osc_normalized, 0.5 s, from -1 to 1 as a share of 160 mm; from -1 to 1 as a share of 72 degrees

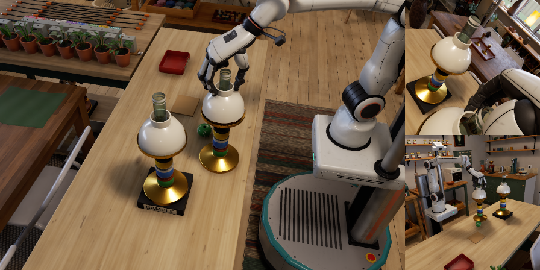R 545 193 336, -1 0 -100, 93 38 -1, 50, tips 21 29 176, 33 100 178, 8 100 178, -15 61 79, -31 60 72. Base. Camera 459 1119 1052, 11 -70 -71, -98 -18 2

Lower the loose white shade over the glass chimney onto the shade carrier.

[-0.003, 0.003, -0.051, -0.007, -0.007, 0.000, 0.48, 0.000, 0.000, 0.000, 0.000, 0.000, 0.000, 0.000, 0.000, 0.000, 0.000, 0.000, 0.000, 0.000, 0.000, 0.000, 0.000, 0.000, 0.000]
